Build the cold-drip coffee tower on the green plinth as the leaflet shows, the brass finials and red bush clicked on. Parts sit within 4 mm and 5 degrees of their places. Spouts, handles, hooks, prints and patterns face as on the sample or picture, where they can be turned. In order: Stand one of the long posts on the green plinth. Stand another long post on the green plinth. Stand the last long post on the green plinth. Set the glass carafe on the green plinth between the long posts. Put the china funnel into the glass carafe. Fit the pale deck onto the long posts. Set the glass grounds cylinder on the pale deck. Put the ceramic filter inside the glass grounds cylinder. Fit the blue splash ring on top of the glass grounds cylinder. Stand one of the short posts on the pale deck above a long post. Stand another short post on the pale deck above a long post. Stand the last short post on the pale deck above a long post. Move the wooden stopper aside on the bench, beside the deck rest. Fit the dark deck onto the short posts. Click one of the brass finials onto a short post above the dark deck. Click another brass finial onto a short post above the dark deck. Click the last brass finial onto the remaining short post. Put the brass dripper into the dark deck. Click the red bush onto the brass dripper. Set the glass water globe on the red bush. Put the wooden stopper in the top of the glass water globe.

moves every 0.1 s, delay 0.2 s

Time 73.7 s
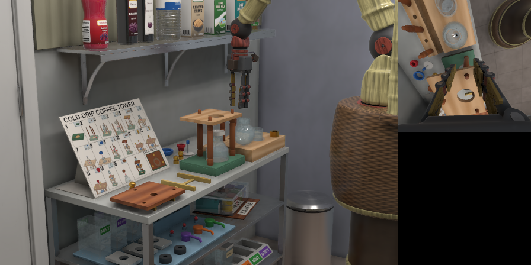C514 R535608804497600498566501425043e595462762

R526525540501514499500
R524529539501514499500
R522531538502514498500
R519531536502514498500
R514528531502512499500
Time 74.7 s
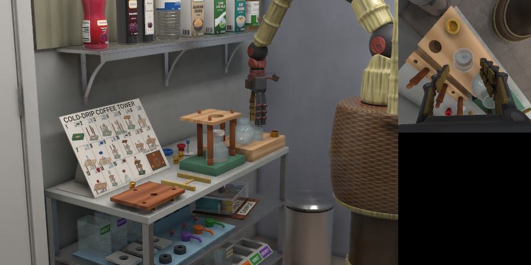C514 R555633840500600499529500404074e597481788

hold
hold
hold
R499498497
hold
hold
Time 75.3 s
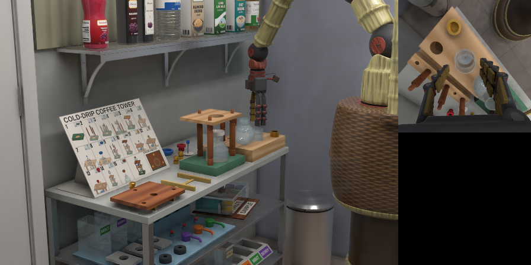C514 R555633841500600500528500404074e597481788

hold
R501503499
R501508499
R501516499
R501519499
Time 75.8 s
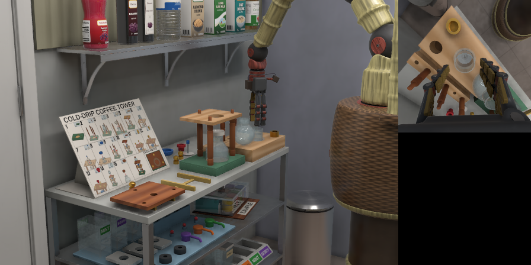C514 R555634841500600500528500404074e597481788

R501518498
R501511499501500500478
R500504499
R501501498
Re494503506
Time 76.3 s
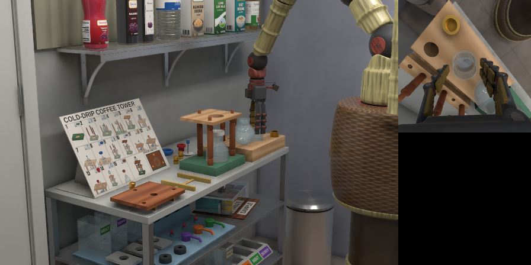C514 R555642841500600500528500404074e594487791

R501499499
hold
hold
hold
hold
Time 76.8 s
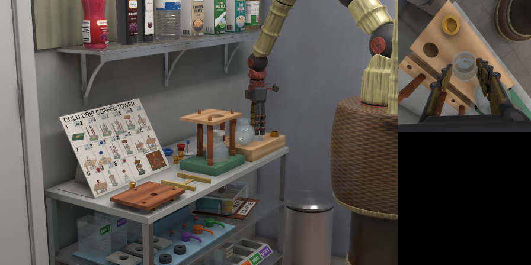C514 R555643840500600501528501404056e594487792

R500492499
R500484499
R500473499
R500465498
R499458496
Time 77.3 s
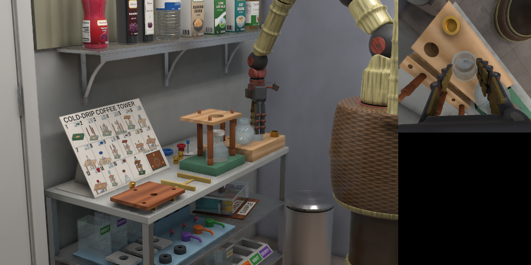C514 R555641840500600501528501404056e594486791

R497454494
R494450487500500499500
R489448480
R483449473
R480455467
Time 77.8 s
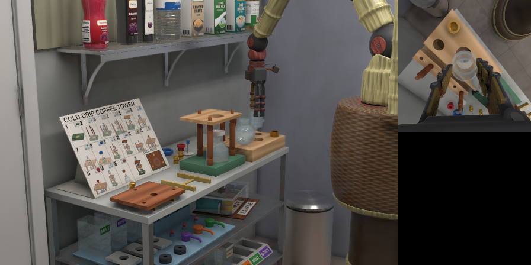C514 R554621838500600501528501404056e599472782

R476461462499500500500
R472466459
R467470459499501501500
R465474459
R464478458499501501500
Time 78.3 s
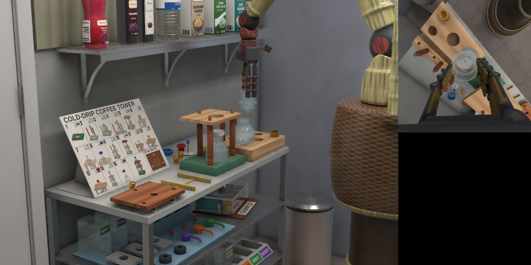C514 R543599822500600501528501404056e601460767

R462482458
R463489455499500501500
R466496454
R470503454499499500500
R475507458
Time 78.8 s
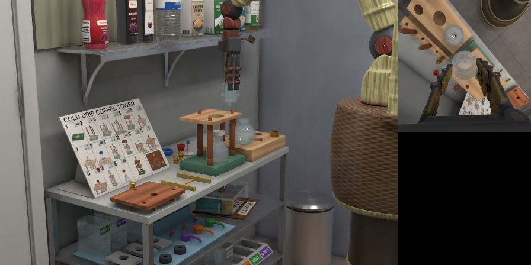C514 R524589801499600501526501404056e596456754

R482508469499499500500
R489506482
R496503493
hold
hold
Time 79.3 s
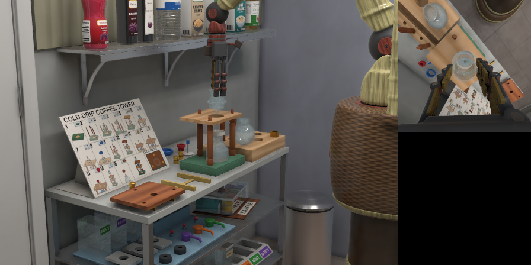C514 R512593783500600501528501404056e589459748

hold
R501498500
hold
hold
R502498501
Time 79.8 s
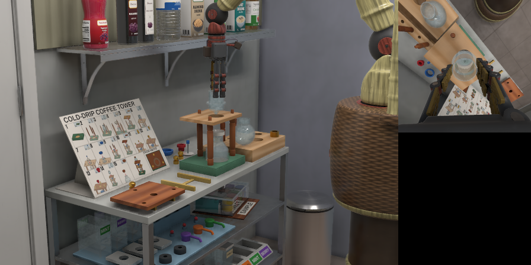C514 R512593782500600500528500404056e589459748

hold
R502498501
R502498501
hold
R502499501
R502501501
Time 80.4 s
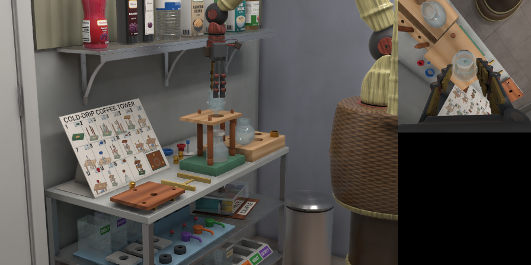C514 R512593782500600500528500404056e589459748

R501503501
R501504501
R501505500501500501500
R502507500
R502511500
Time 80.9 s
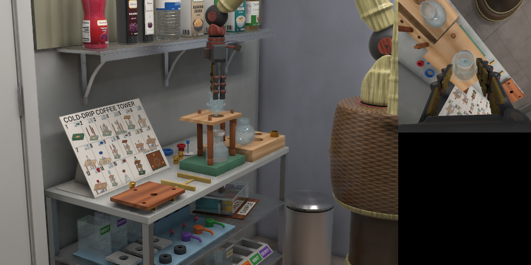C514 R512595783500600500528500404056e588460748

R501516501
R501517501
R501514500
R502509500
R502504500
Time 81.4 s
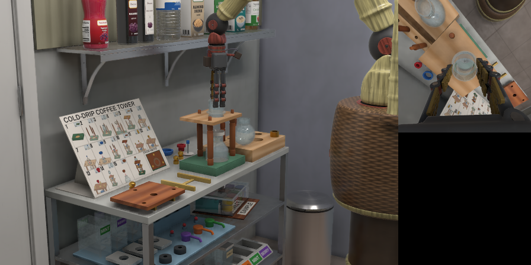C514 R512603783499600501528501404056e585463749

R502501500
hold
hold
R501499501500500500518
hold
hold
